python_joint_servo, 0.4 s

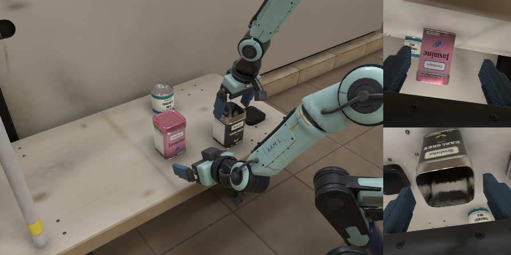R joints -1 48 -30 90 -1 12 28, 423 -381 374, 19 -20 -96, 71 71 0, 94. L joints -38 98 -43 59 -18 -42 28, 505 -196 314, 63 -63 -45, 71 70 0, 94. Torso joints 11. Camera 399 497 942, 13 -79 -59, -99 -16 0
right.servo_j([-0.009, 0.834, -0.527, 1.564, -0.009, 0.214, 0.496])
right.gripper.move(0.094)
left.servo_j([-0.659, 1.707, -0.747, 1.021, -0.322, -0.734, 0.490])
left.gripper.move(0.094)
torso.move(0.011)

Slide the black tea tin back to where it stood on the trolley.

right.servo_j([0.027, 0.882, -0.504, 1.517, -0.003, 0.204, 0.490])
